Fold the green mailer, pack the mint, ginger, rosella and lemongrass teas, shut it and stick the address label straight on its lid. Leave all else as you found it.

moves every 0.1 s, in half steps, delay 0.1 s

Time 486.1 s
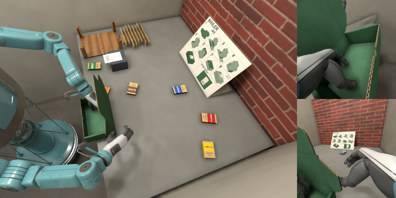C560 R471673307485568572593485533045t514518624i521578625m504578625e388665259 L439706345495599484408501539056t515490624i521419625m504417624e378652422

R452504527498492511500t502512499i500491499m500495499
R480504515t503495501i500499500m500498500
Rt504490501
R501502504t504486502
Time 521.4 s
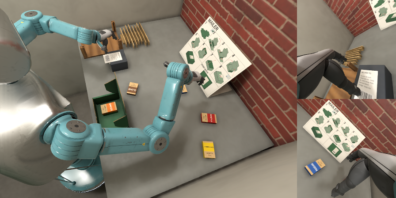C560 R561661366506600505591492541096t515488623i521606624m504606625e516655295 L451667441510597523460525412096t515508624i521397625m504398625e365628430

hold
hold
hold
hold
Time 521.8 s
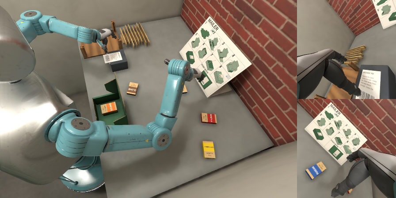C560 R561661367506600506590492542096t515488623i521606624m504606625e517655296 L450667441510597523461525412096t515508624i521397625m504398625e365628430

hold
hold
hold
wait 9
R528520478499512503500
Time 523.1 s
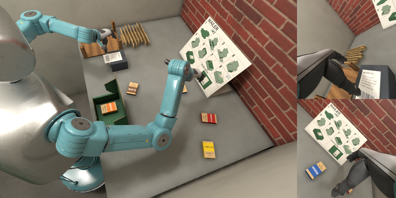C560 R561661367506600506590492542096t515488623i521606624m504606625e517655296 L450667441510597523461525412096t515508624i521397625m504398625e365628430

R555542456499524503500
R570554446499530504500
R568552447498530505500
R568550447497530503500
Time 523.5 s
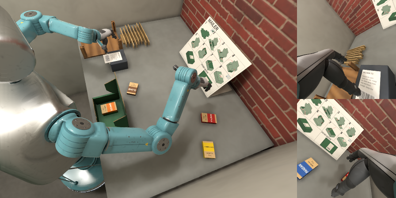C560 R574671357504600503597496524096t515488623i521606624m504606625e517657292 L451667441510597523461525412096t515508624i521397625m504398625e365628430

R568552445497528503500
R568552445499528503500
R568552447499530503500
R568552447497530503500
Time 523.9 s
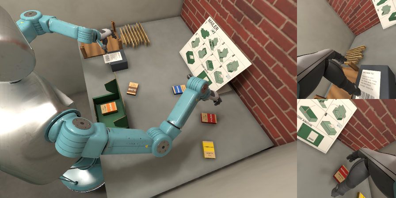C560 R588682345501600501600499503096t515488623i521606624m504606625e517656291 L450667441510597523461525412096t515508624i521397625m504398625e365628430

R563548451497528503500
R540530469498518501500
hold
R502500499
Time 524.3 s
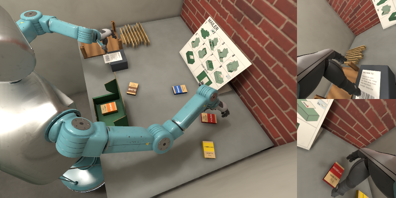C560 R597688338500600500599500489096t515488623i521606624m504606625e518654293 L451667441510597523461525412096t515508624i521397625m504398625e365628430

hold
R500500500
hold
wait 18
R509538501
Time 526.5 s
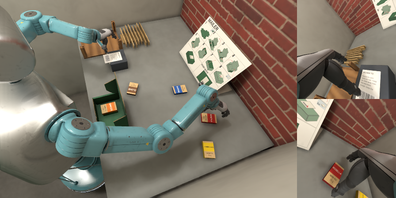C560 R597688338500600500599500490096t515488623i521606624m504606625e518655293 L450667441510597523461525412096t515508624i521397625m504398625e365628430

R517576500
R513588500
R506572500
R500542500
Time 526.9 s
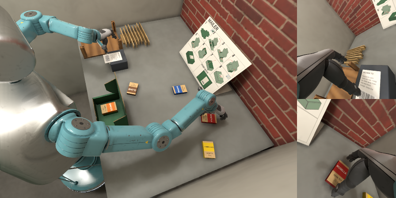C560 R599702338500600500599500490096t515488623i521606624m504606625e516657296 L451667441510597523461525412096t515508624i521397625m504398625e365629430

hold
R500502500
Rt500509502i500493502m500497500
Rt500514502i500487502m500491500
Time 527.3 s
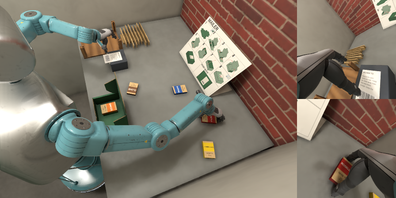C560 R599706338500600500599500490096t515488623i521606624m504606625e516658296 L450667441510597523461525412096t515508624i521397625m504398625e365628430

Rt500516501i500485501m500488500
Ri500490500m500488500
Rt500501500i500502500m500499500
Rt500504501i500499501
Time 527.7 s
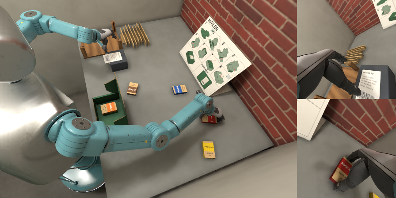C560 R599706338500600500599500490080t516500624i521595625m504596625e516658296 L450667441510597523461525412096t515508624i521397625m504398625e365628430

Rt500508501i500495501m500501500
Rt500511501i500492501m500498500
Rm500497500
Rt500510501i500492501m500496500
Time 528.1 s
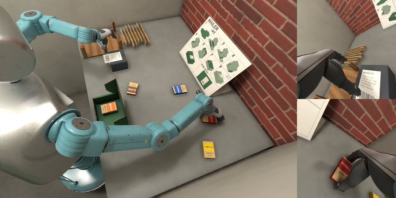C560 R599706338500600500599500490080t515501625i521596626m504597625e516658296 L450667441510597523461525412096t515508624i521397625m504398625e365628430

hold
hold
R489464504500498500500t501511500
R474430509500492500500
R453422516500486500500e503502461
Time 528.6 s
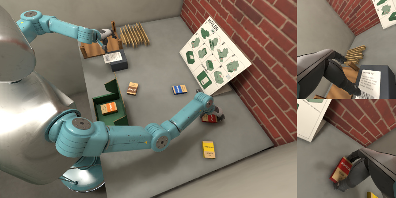C560 R597699339500600500600500492080t515501624i521595626m504596625e516658294 L451667441510597523461525412096t515508624i521397625m504398625e365628430

R438436521501480502500
R428448529501478502500
R422452533501478502500
R425452534498476501500
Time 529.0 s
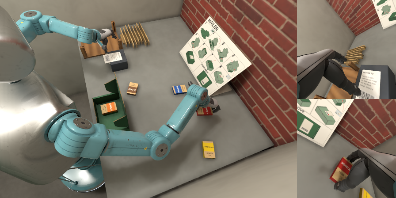C560 R582687345500600500600500507080t515501624i521595626m504596625e515660287 L450667441510597523461525412096t515508624i521397625m504398625e365628430

R433452533498476501500
R459470523501484502500
R484488510
hold
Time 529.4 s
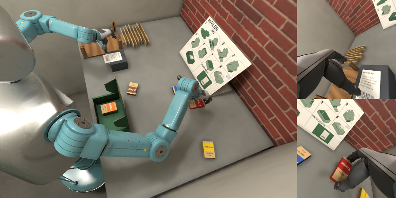C560 R573680349500600500598500518080t515501624i521595626m504596625e515660286 L450667441510597523461525412096t515508624i521397625m504398625e365628430

R500500500
hold
B498503497
B494509490
B487518479
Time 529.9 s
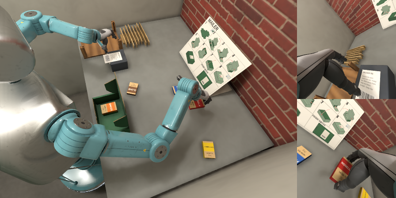C560 R572681347500600500599500517080t515501624i521595626m504596625e513660285 L451668441510597523459525412096t515508624i521397625m504398625e365628430

B481528468
B476536458
B472543450
B468549444
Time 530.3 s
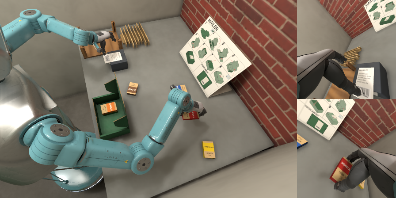C560 R558680326500600500600500505080t515501624i521595626m504596625e492660271 L449667433513597522449525418096t515508624i521397625m504398625e363628433

B466553439
B466555437
B466555438
B467552440
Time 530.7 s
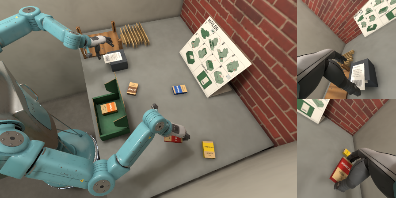C560 R532680297500600501599500486080t515501624i521595626m504596625e456660256 L444667423517597519435525429096t515508624i521397625m504398625e360628439

B469548444
B472543450
R503502501498500501500 B476536458
Rt501510501i499492501 B481528467
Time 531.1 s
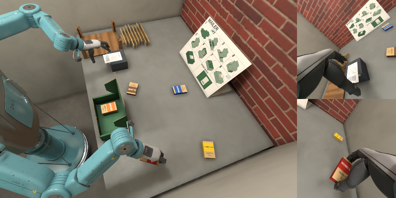C560 R506680277500600500596500471080t515501624i521595626m504596625e426660248 L439667415520597516424525440096t515508624i521397625m504398625e359628444

R502502499 B487519477
B494510488
hold
hold
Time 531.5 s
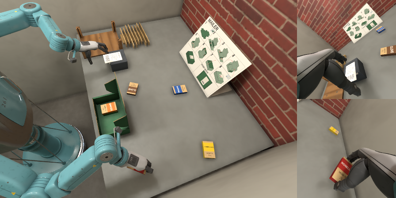C560 R498680273500600500594500467080t516501624i521595626m504596625e417660247 L438667413520597515422525443096t515508624i521397625m504398625e358628446

hold
hold
hold
hold
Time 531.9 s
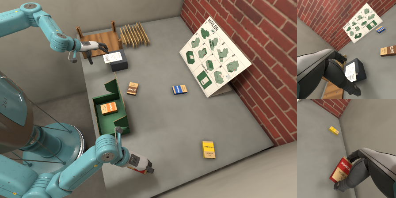C560 R499680273500600500594500467080t516501624i521595626m504596625e417660247 L438667413520597515422525443096t515508624i521397625m504398625e359628446

R494498502
R463482517500492500500
R431466534500484500500
R412462545500482500500
R409468550500482500500
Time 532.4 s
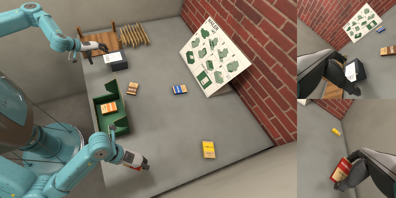C560 R489676277500600500596500473080t516501624i521595626m504596625e414662244 L438667413520597515422525443096t515508624i521397625m504398625e358628446

R409476555501482502500
R410480558501482502500e492510501
R412486564501480502500e499494492
R413492568501480502500e507478485
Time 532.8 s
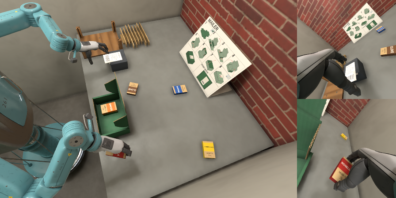C560 R471671289501600500599499486080t516501624i521595626m504596625e412664242 L438667413520597515422525443096t515508624i521397625m504398625e358628446

R417498571501480502500e516470486
R420504574501478502500e523468499
R429512582501476502500e527472512
R441518586501474502500e532474525
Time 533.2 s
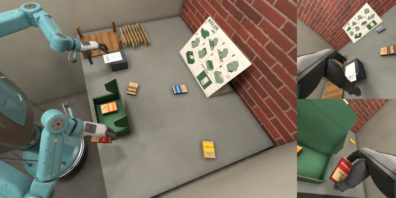C560 R454671304501600500600499501080t516501624i521595626m504596625e416658242 L438667413520597515422525443096t515508624i521397625m504398625e358628446

R470526591501470502500e532476531
R503534588501466502500e526490538
R547534570501468502500e517498530
R574536549503474501500
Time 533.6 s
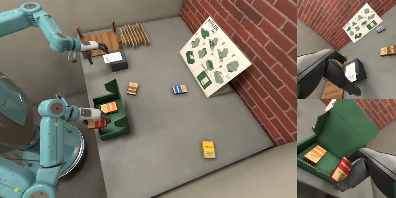C560 R450677322500600499597500523080t516501624i521595626m504596625e421655249 L438667413520597515422525443096t515508624i521397625m504398625e359629446

R565556524502484499500
R540580505e478532497
R520588497t499511501m501497500
R512582498
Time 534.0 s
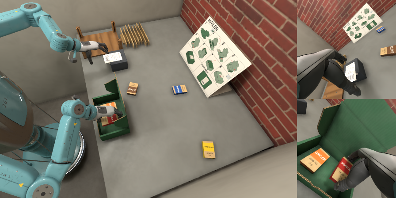C560 R461689326500600500595500532080t516501625i521595626m504596625e418660249 L438667413520597515422525443096t515508624i521397625m504398625e358628446

R504574499
R502564499t500508500i500494500m500498500
R500540500t500503500i500498500m500499500
R500516500t501500500i500501500m500501500
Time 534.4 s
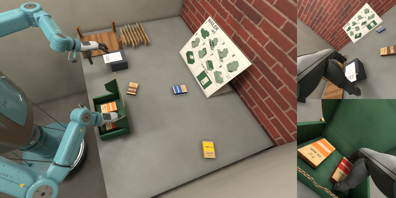C560 R462704326500600500595500532080t515500624i521595625m504596625e415664249 L438667413520597515422525443096t515508624i521397625m504398625e358628446

Rt501499500i500502500m500502500
Rt500498500i500502500m500502500
Rt500498500i500502500m500503500
Rt500493500i500502501m500505500
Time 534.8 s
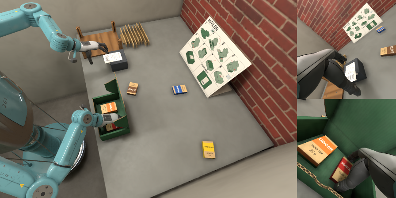C560 R462705326500600500595500532085t515498624i521598625m504598625e415665249 L438667413520597515422525443096t515508624i521397625m504398625e358628446

Ri500503500m500504500
Ri500502500m500502500
hold
hold
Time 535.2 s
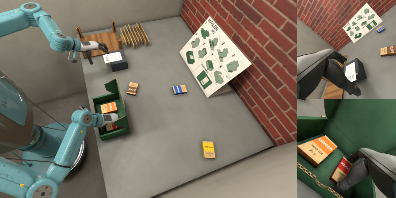C560 R462705326500600500595500532095t515492624i521600626m504602625e415664249 L438667413520597515422525443096t515508624i521397625m504398625e358628446

hold
R500470500
R500442500i500501500
R500428500
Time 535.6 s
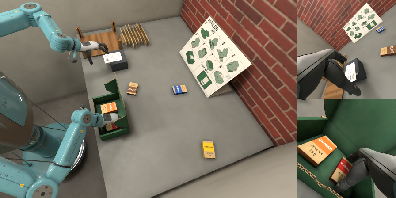C560 R462701326501600500595499532095t515492624i521602626m504602625e416663249 L438667413520597515422525443096t515508624i521397625m504398625e358628446

R500428500
R500428500
R496426501t500503500i500501500m500497500
R484414503501504497500t500505500i500495500m500495500e525470511
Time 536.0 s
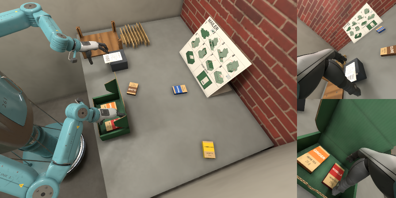C560 R462686326500600500595500532095t515492624i521601626m504602625e420658251 L438667413520597515422525443096t515508624i521397625m504398625e358628446

R472402505503508490500t500505500i500492500m500495500e527468516
R465396503504512488500t500505500i500497499m500495500
R462396500504512486500t500504500i500498499m500495500e529458524
R464396493504514486500t500504500m500499500e534432512
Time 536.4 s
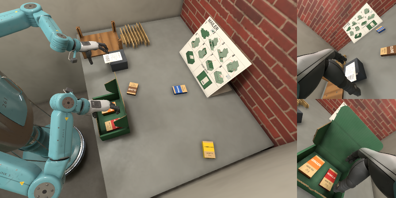C560 R457665327507600502596492526082t515498624i521595625m504596625e426651254 L438667413520597515422525443096t515508624i521397625m504398625e359628446

R468400481503516484500t500508501i500495501m500497500e532412502
R481412458502522487500t499500500i500499500m500499500e521404476
R498430437501526489500t500498500e505400447
R526466421500524494500e482416422
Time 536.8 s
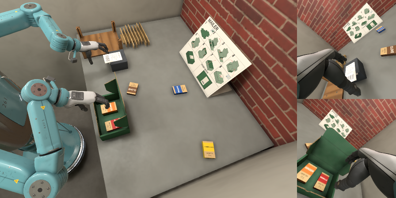C560 R452645321519598503597481512075t515503625i521592626m504593625e430631250 L438667413520597515422525443096t515508624i521397625m504398625e358628446

R552502417500522500500e464450415
R568528420500518506500e459484423
R574538426501514508500
R578544431501512510500
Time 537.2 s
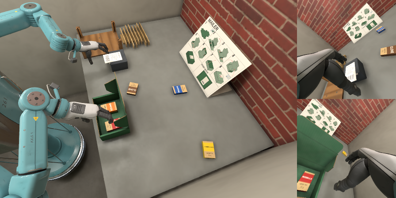C560 R462646304518598500598482498078t515500625i521593625m504593625e422626233 L438667413520597515422525443096t515508624i521397625m504398625e358628446

R579544435501512508500
R580546439501510508500
R581548440501508508500
R584550444501508508500
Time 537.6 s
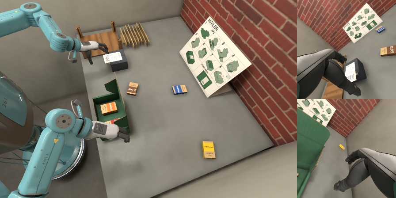C560 R479656290511599499599489490078t515500625i521593625m504593625e418628228 L438667413520597515422525443096t515508624i521397625m504398625e358628446

R585550445501508508500
R586550447501508508500
R586550447500508506500
R587550451500506506500
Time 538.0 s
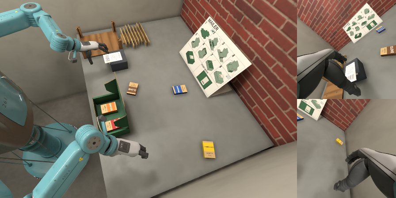C560 R496666278504600500599496484078t515500625i521593625m504593625e420631231 L438667413520597515422525443096t515508624i521397625m504398625e358628446

R580546456500506506500
R550530474
R518510492
R503500501
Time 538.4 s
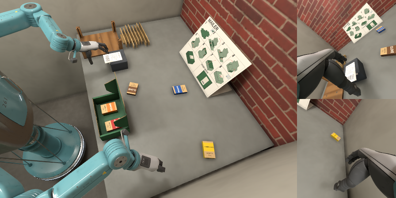C560 R509674270500600500598500480078t515500625i521593625m504593625e423633236 L438667413520597515422525443096t515508624i521397625m504398625e359628446

hold
hold
hold
hold
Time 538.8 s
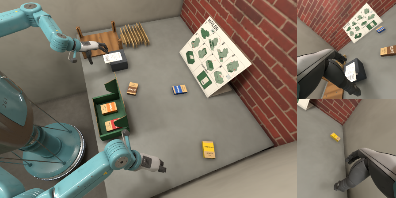C560 R509674271500600500598500480078t515500625i521593625m504593625e423633236 L438667413520597515422525443096t515508624i521397625m504398625e358628446

R501500502
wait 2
R501498502
hold
R500500500
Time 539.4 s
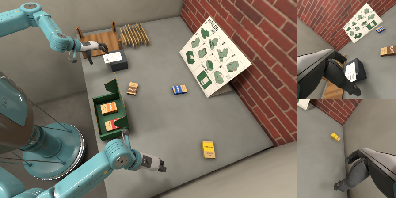C560 R510674271500600500598500480078t515500625i521593625m504593625e424633237 L438667413520597515422525443096t515508624i521397625m504398625e358628446

B503498502
B512495506
B524491512
R505504502501500502500 B535486518
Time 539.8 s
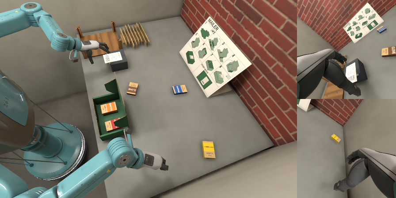C560 R515673274501600500598499482078t515500625i521593625m504593625e430633239 L441667416520597516423526442096t515508624i521397625m504398625e362628447

B545482524
B552480528
B557478530
B558477531
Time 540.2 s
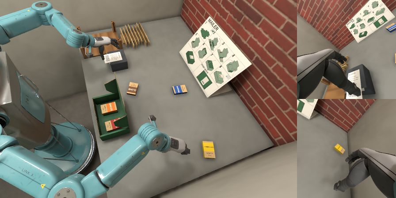C560 R543674292500600500600500490078t515500625i521593625m504593625e461633250 L457667427519597517428525436096t515508624i521397625m504398625e375628451

B557478530
B552480527
B545483524
B536486520
